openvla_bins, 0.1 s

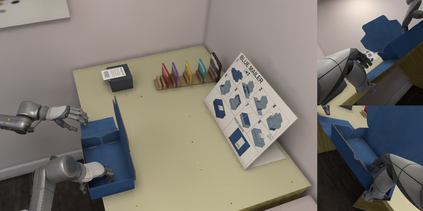R -243 298 1189, -5 73 68, 77 -41 50, 78, tips 11 4 134, 25 98 136, 6 98 135, -11 99 131. L -354 92 1390, 71 53 47, -70 47 53, 62, tips 12 -12 134, 25 -90 135, 6 -89 135, -11 -90 131. Base. Camera 1074, 1 -71 -71

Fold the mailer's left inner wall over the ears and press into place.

128 128 128 128 128 128 204 128 128 128 128 129 128 128 128 128 128 128 128 134 126 130 129 129 128 152 128 128 128 128 128 128 128 128 128 128 128 128 128 128 128
